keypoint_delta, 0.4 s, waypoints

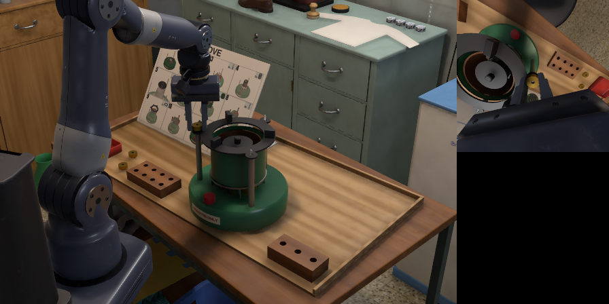R -88 722 1347, -1 100 0, -100 -1 -1, 24. Base. Camera 946, -1 51 86, 100 2 0

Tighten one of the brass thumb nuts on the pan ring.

R500499500515500495485500504
